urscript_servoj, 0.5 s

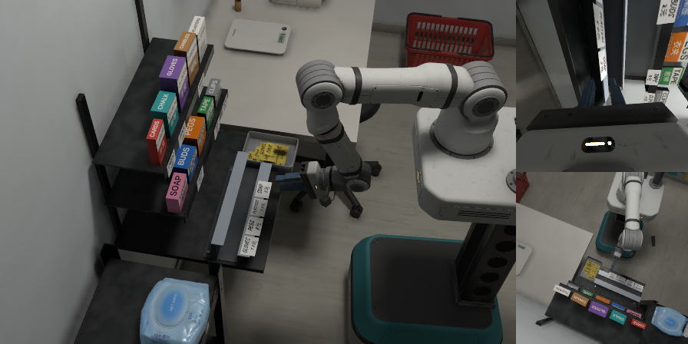R joints -13 76 131 18 -96 99, 525 36 33, 93 -10 -34, 34 -4 94, 26. Torso joints 585. Camera 487 1201 1446, 6 -65 -76, -100 -9 0
servoj([-0.2234, 1.3213, 2.2897, 0.3099, -1.6673, 1.7203])
rq_move(195)
set_torso([0.585])

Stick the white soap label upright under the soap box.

servoj([-0.2305, 1.3125, 2.2194, 0.3615, -1.5895, 1.5714])
